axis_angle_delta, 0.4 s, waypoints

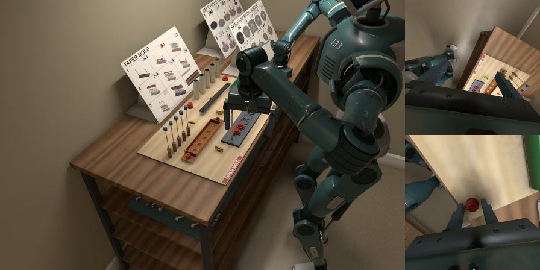R 285 -301 888, 0 0 -100, 86 -50 0, 39. L 350 349 1158, 0 0 -100, 100 -7 0, 110. Base. Camera 281 1065 1742, 21 -73 -65, -97 -23 -5

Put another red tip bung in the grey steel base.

right position: 0.0 0.0 0.0; rotation: 0.47 0.88 -0.02 0.5; gripper: 1.8
left rotation: 0.25 0.03 -0.97 0.9
base: -0.1 0.0 0.0
